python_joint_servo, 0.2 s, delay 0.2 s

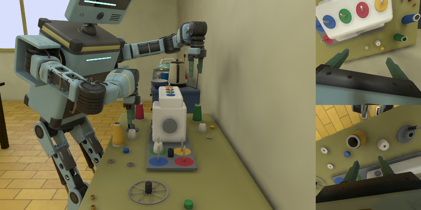R joints 97 12 -87 117 -107 97 -99, 331 12 124, 0 0 -100, -39 92 0, 56. L joints 126 40 -82 84 -83 105 -134, 558 251 336, 0 0 -100, 0 100 0, 110. Torso joints 415. Base. Camera 1002 -937 517, -47 84 -27, 87 49 0
right.servo_j([1.695, 0.211, -1.522, 2.049, -1.866, 1.696, -1.729])
right.gripper.move(0.056)
left.servo_j([2.198, 0.694, -1.429, 1.468, -1.454, 1.841, -2.341])
left.gripper.move(0.110)
torso.move(0.415)
base.move(0.000, 0.000, 0.000)

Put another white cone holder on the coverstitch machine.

right.servo_j([1.636, 0.034, -1.618, 1.956, -1.954, 1.656, -1.695])
